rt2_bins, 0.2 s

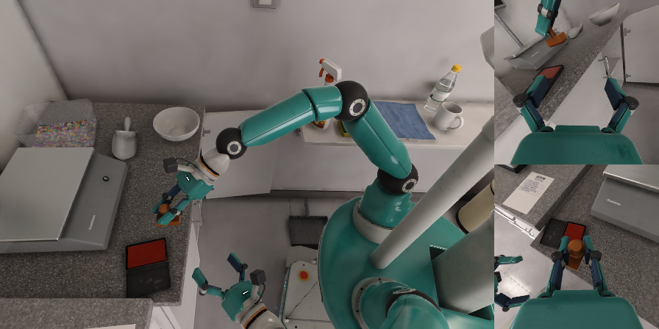R 646 136 446, 54 60 -58, 74 -67 -1, 23. L 508 187 361, 80 -60 -7, -57 -70 -44, 96. Camera 396 442 1048, 12 -64 -76, -97 -24 5

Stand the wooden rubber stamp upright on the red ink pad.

0 146 159 128 128 127 145 255 128 128 128 128 128 128 0
